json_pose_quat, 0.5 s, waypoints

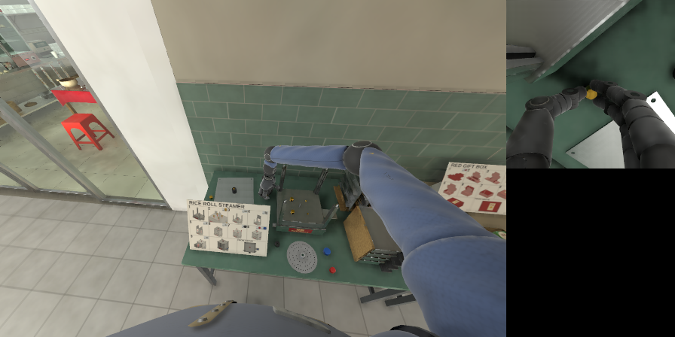R 823 -22 28, 0 1 -100, -76 65 1, 7, tips 0 -18 176, 15 8 177, -15 15 178. Base. Camera 140 4 979, 70 7 -72, 10 -100 0
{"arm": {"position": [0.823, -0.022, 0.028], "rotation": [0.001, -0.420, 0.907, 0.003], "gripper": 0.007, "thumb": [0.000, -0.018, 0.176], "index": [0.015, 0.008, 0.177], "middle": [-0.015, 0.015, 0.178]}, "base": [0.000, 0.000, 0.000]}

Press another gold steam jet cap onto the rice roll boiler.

{"arm": {"position": [0.823, -0.022, 0.041], "gripper": 0.000, "thumb": [0.000, -0.007, 0.172], "index": [0.015, 0.002, 0.175], "middle": [-0.015, 0.004, 0.174]}}
